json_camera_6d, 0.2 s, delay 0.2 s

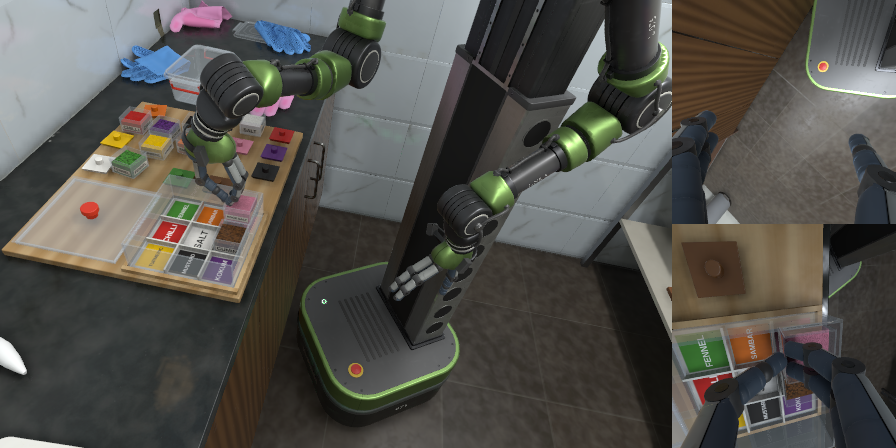R -212 -56 848, 9 72 69, 98 5 -17, 0, tips 0 -6 145, 12 8 146, -12 8 146. L 186 143 950, -45 72 52, 80 8 59, 126, tips 0 75 145, 12 -74 147, -12 -74 147. Base. Camera 1537, 12 -70 -71
{"right": {"position": [-0.212, -0.056, 0.848], "rotation": [0.155, -0.694, 0.703, 0.984, 0.047, -0.170], "gripper": 0.000, "thumb": [0.000, -0.006, 0.145], "index": [0.012, 0.008, 0.146], "middle": [-0.012, 0.008, 0.146]}, "left": {"position": [0.186, 0.143, 0.950], "rotation": [-0.387, -0.689, 0.612, 0.802, 0.076, 0.592], "gripper": 0.126, "thumb": [0.000, 0.075, 0.145], "index": [0.012, -0.074, 0.147], "middle": [-0.012, -0.074, 0.147]}, "base": [0.000, 0.000, 0.000]}

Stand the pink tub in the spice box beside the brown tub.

{"right": {"position": [-0.216, -0.038, 0.866], "rotation": [0.155, -0.692, 0.705, 0.984, 0.048, -0.169], "gripper": 0.000, "thumb": [0.000, -0.007, 0.145], "index": [0.012, 0.010, 0.146], "middle": [-0.012, 0.010, 0.146]}, "left": {"position": [0.186, 0.143, 0.950], "rotation": [-0.387, -0.689, 0.612, 0.802, 0.076, 0.592], "gripper": 0.126, "thumb": [0.000, 0.075, 0.145], "index": [0.012, -0.074, 0.147], "middle": [-0.012, -0.074, 0.147]}, "base": [0.000, 0.000, 0.000]}
